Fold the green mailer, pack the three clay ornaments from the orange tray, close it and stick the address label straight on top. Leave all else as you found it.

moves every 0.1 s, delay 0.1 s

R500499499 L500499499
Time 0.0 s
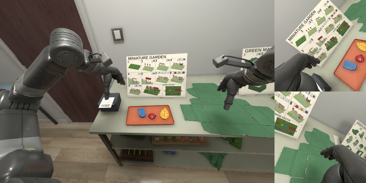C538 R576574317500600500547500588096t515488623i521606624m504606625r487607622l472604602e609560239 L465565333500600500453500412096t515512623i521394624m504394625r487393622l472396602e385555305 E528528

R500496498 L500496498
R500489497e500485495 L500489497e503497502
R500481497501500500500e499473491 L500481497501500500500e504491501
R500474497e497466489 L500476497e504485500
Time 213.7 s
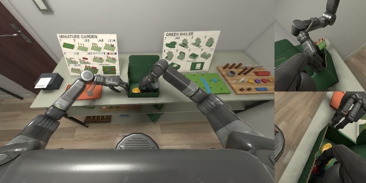C558 R512643337525597496404525514024t515527624i524565625m506567625r490540566l478539560e582604290 L471635334548588502412548498047t515484624i524424626m506421626r490460566l478461559e391611269 E500555

R500473495500501500500t500486500i500522500m500514500 L499509500499501503500m499512498
R499457492501502500500t500483500i499517499m500516500 Lm499512498
R500451490502502502500t500482500i499514499m500517500 Lm499513498
R501459491505505506500t500482500i500511500m500517500 Li500500499
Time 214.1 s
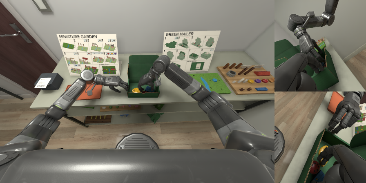C558 R512630334525597497405525516060t515510624i524588625m506584625r490540566l478539560e584599292 L471635334548588501412548499047t515484624i524423626m506421625r490460566l478461559e391611269 E500555

R501474492508509509500t500483499i500512500m500517500
R501484492510510511500t500486498i500509500m500514500
R501486493511511512500
R501488494511511512500i500504499 Lm499513498
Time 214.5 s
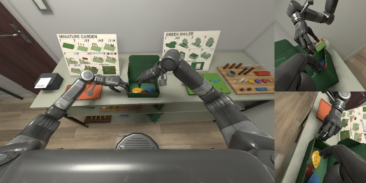C558 R512619330512599507405509530096t515490623i524602625m506604625r490540566l478539560e591601285 L471635334548588501412548499047t515484624i524423625m506421625r490460566l478461559e391611269 E500555

R501488494511511511500t500499500 Lm499514498
R500488494511510511500
R500487495510510512500i500501500
R500487497510511512500
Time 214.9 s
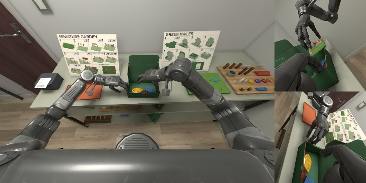C558 R511614328497597523411487544096t515487623i524606624m506606625r490540566l478539560e597606276 L471635334548588501412548499047t515484624i524423625m506421625r490460566l478461559e391611269 E500555

R499486498511511511500
R498485499511510511500
R498484501511510512500
R498483504511511512500
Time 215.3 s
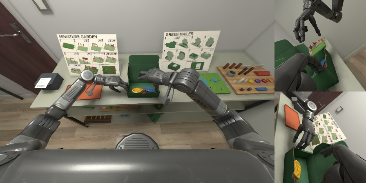C558 R511607328486591539423465553096t515488623i524606624m506606625r490540566l478539560e598611268 L471635334548588502412548499047t515484624i524423625m506421625r490460566l478461559e391611269 E500555

R497482506511511511500
R497480509511511511500 Lm500515498
R496478511511511512500
R495477514511511512500
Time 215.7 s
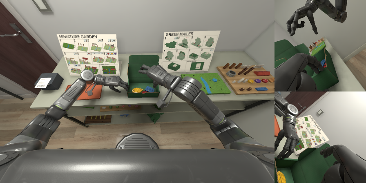C558 R510599331479580556440444557096t515488623i524606624m506606625r490540566l478539560e592619263 L471635334548588502412548499047t515484624i524423625m506421625r490460566l478461559e391611269 E500555

R494477516511510511500
R495476518511511511500
R495475518511511511500
R494475518511511511500
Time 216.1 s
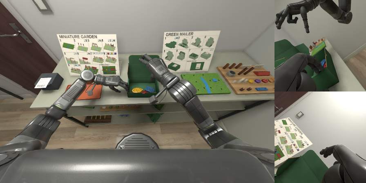C558 R508588338477566572460427555096t515488623i524606624m506606625r490540566l478539560e578626261 L471635334548588502412548499047t515484624i524423625m507422625r490460566l478461559e391611269 E500555

R494475518511511511500
R494475521511511512500e460510502
R494474526511510511500e470502512
R495477536509508509500e487490527
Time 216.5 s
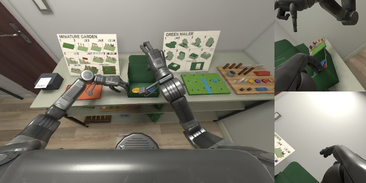C558 R505576347479550584481413546096t515488623i524606624m506606625r490540566l478539560e563630264 L471635334548588502412548499047t515484624i524423625m506421625r490460566l478461559e391611269 E500555

R496481546507506507500e502480538
R499489551504504504500e512474540 Lm499516497
R500498547e510478530
R502508525
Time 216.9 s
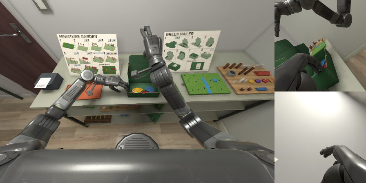C558 R504569366483541590492409540096t515488623i524606624m506606625r490540566l478539560e566621278 L471635334548588502412548499047t515484624i524423625m506422625r490460566l478461559e391611269 E500555

R501516498
R501516475
R500512464
R500513460498500500500
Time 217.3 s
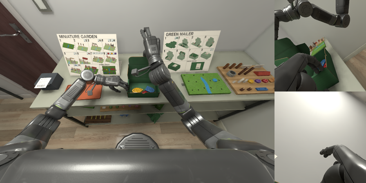C558 R504575363482540590492408540096t515489623i524606624m506606625r490540566l478539560e566626271 L471635334548588501412548499047t515484624i524423625m506422625r490460566l478461559e391611269 E500555

R499516462496500499500t500498499e505513472
R499520464495500499500t500497499e506511473
R499523466493500499500t500496499e505510473
R499528470490500498500
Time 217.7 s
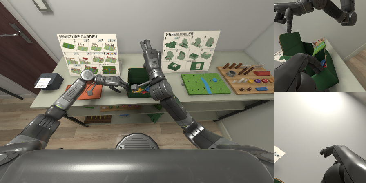C558 R504582346483545587491411545096t515490624i524606624m506606625r490540566l478539560e568631259 L471635334548588501412548499047t515484624i524423625m506422625r490460566l478461559e391611269 E500555

R498531476487500497500t501496499 Lm500516497
R498533481484500496500
R498534485482500496500t501496499
R498532489481500496500
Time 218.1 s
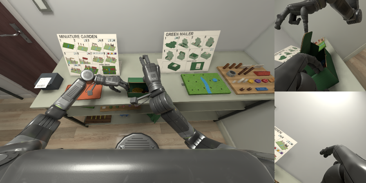C558 R503596336485562577488422561096t515489623i524606624m506606625r490540566l478539560e568633252 L471635334548588502412548499047t515484624i524423625m506422625r490460566l478461559e391611269 E500555

R498531493481500496500e495500504 Lm499517497
R498529496481500496500t501496498e494499507
R498531497480500496500e492499507
R498532499480500496500t501494498e491499508 Lm499517497
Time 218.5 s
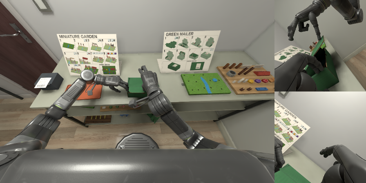C558 R503610331489582557484442580096t514491624i524606624m506606625r490540566l478539560e565633254 L471635334548587502413548499047t515484624i524423625m506422626r490460566l478461559e391611269 E500555

R498532502481500496500t501491498e497497514
R499530504482500497500t501492498e502494518 Lm500510498
R501527503484500497500e501494516 Lm501490502
R501516502490500498500t501499499e499497508 Li500505501m501486502
